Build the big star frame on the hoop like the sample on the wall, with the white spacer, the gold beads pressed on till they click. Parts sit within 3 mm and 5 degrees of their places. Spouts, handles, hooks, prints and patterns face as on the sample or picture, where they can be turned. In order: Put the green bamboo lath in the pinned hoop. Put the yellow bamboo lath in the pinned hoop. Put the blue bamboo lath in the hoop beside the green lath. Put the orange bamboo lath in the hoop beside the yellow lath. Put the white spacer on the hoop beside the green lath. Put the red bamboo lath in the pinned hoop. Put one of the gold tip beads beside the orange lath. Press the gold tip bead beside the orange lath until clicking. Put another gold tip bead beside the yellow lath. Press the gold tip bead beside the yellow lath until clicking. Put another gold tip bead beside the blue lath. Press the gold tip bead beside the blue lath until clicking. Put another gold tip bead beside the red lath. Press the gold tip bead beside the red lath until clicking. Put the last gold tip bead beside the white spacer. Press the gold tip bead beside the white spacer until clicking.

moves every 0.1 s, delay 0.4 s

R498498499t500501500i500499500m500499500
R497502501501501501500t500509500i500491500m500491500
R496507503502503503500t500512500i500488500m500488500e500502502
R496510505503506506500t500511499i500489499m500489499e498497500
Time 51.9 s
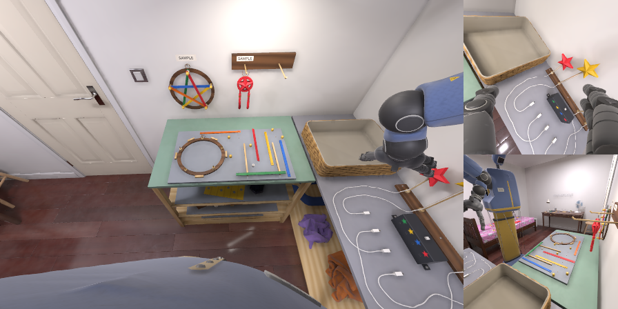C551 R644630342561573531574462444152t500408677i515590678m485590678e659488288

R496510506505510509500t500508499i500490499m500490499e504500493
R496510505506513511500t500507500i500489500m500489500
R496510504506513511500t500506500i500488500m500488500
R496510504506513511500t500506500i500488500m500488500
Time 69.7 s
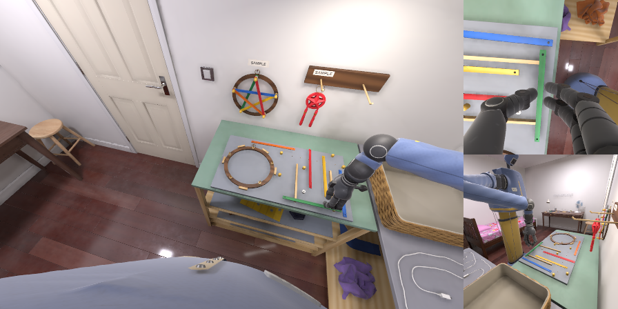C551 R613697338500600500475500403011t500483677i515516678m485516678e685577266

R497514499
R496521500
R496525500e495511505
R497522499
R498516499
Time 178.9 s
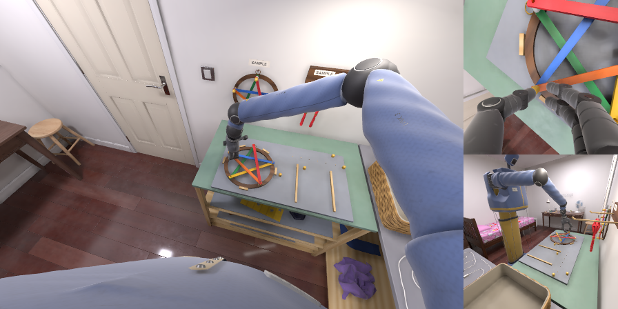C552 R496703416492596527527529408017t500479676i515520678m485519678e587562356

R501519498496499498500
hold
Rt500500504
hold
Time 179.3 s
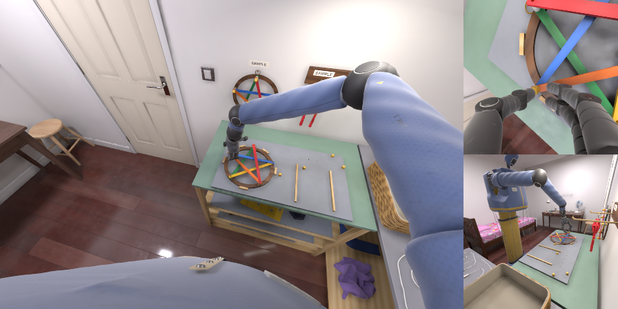C551 R496704417491595530527531409018t500478675i515520678m485519678e588563357

R501516496t500497504i500502500m500502500
R501509496t500496504
R502498497t500496504m500502500
R502484498t500496503
R512477497499501499500e512481498
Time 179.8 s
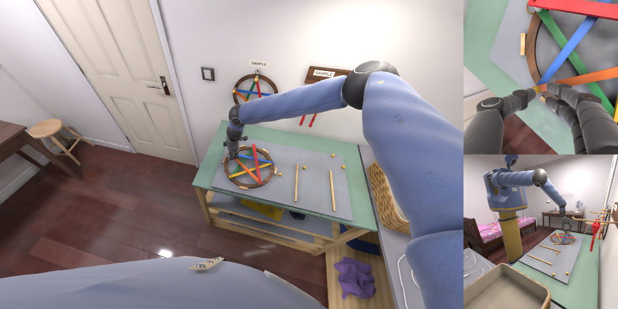C551 R496703417491595530528532409017t500480675i515520678m485519678e588563357

R527478494501503500500t500500499e526480494
R541487491502504500500t500501498
R550496490502505500500t500502498
R553501491502506500500t500501498
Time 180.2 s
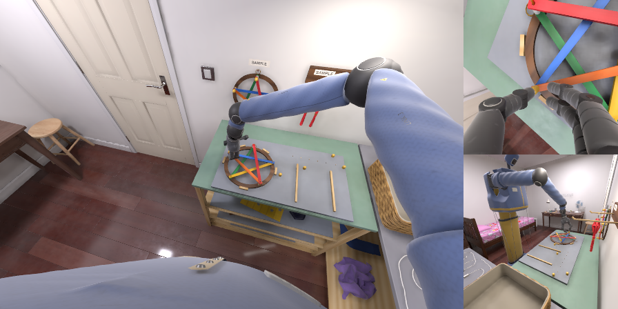C552 R497700415492596528528529408023t500476679i515521678m485521678e589560355

R552503491501507499500
R551502492500507499500e535497485
R550501492499507499500e535497484
R551501491499506499500e536499482
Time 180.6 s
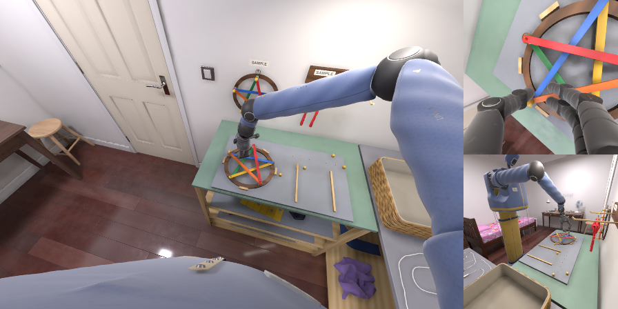C552 R513695412493595531523532408022t500476678i515521678m485522678e604554351

R552501491500507499500e535499481
R552502490500507500500e535499479
R551500492500507500500
R551502492499507499500
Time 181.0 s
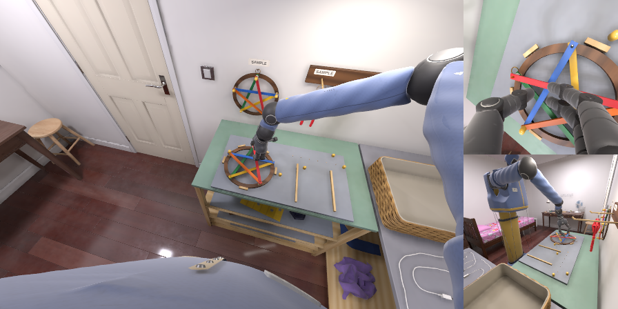C552 R536696409497595532513532406022t500477676i515521678m485522678e620552344

R551502492499507499500
R550503491498506499500e532508475
R550503491494506500500e531514474
R549503493490506501500
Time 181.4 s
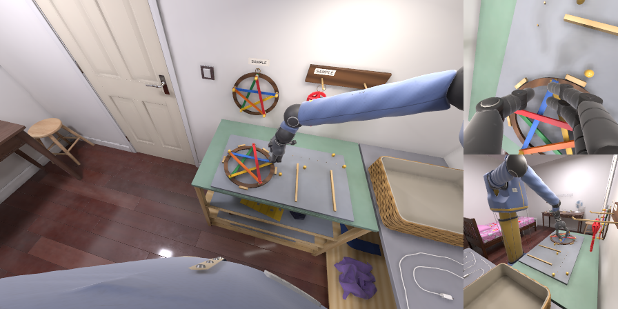C552 R559695406500595532504532405022t500477676i515521678m485522678e635550334

R546505494486506502500
R542503496484504502500
R541505496484503502500
R533508496488502502500
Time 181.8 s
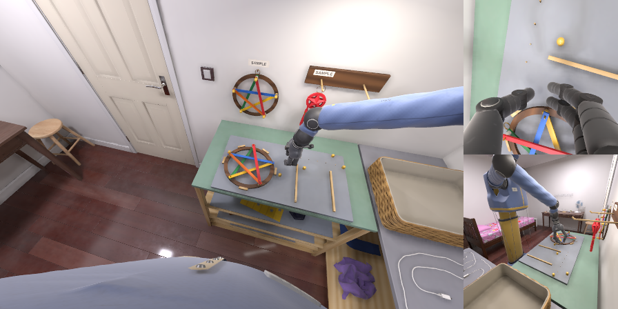C552 R581699402504596528495528404022t500477676i515521678m485522678e649554324

R519510497494501501500
R507509498
R501504499499500499500
hold
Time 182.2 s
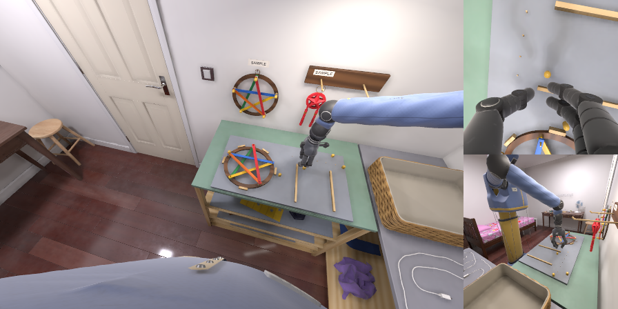C552 R601701400501600506488506401022t500477676i515522678m485522678e652555321

hold
R498498499
R498501498
R497505497e496504504
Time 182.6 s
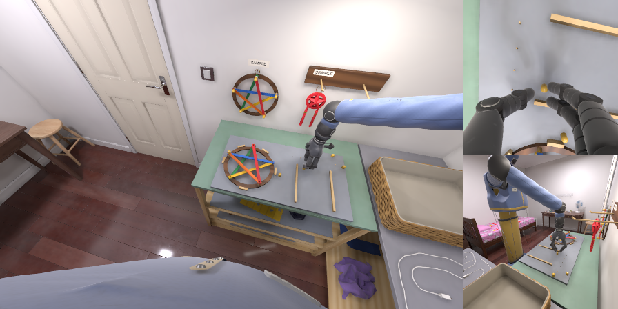C552 R606705399500600500487500401022t500477676i515522678m485522678e651557321

R497510497
R497513498
R497514498
R498511499
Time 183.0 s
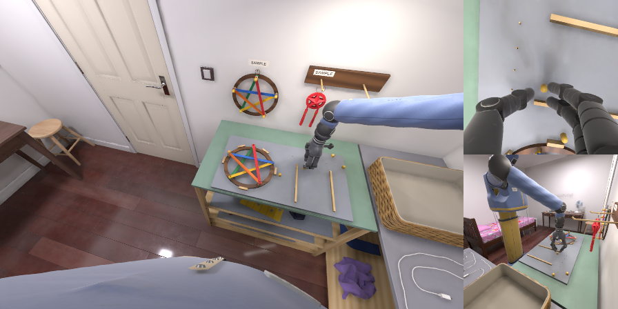C552 R606706399500600500487500401022t500477676i515521678m485522678e651558321

R499507499
hold
hold
hold
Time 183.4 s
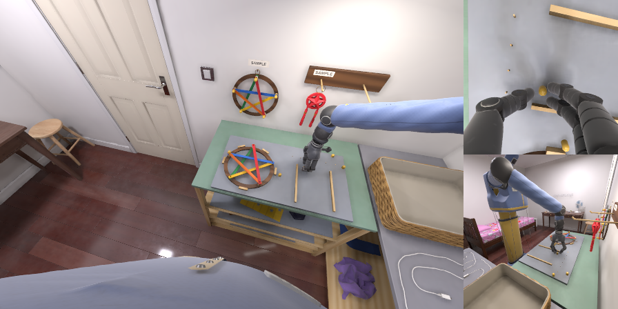C552 R605712398500600499487500401022t500477676i515521678m485522678e650561322

hold
Rt500504500i500495500m500495500
Rt500505500
Ri500495500m500495500
